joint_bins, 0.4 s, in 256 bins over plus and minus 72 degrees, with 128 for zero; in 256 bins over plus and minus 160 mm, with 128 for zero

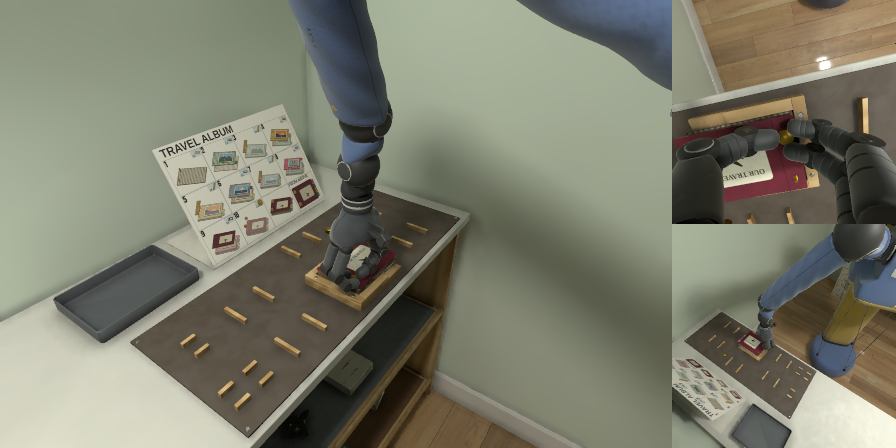R joints 116 18 135 110 32 7 95, 526 -683 43, 1 0 -100, 59 81 0, 5, tips 0 -17 158, 15 13 160, -15 10 160. Torso joints 746. Base. Camera 358 16 633, 24 -81 -53, -96 -29 0

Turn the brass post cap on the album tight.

136 136 137 129 112 131 201 0 128 128 128 128 128 128 128 128 128 128 128 128 128
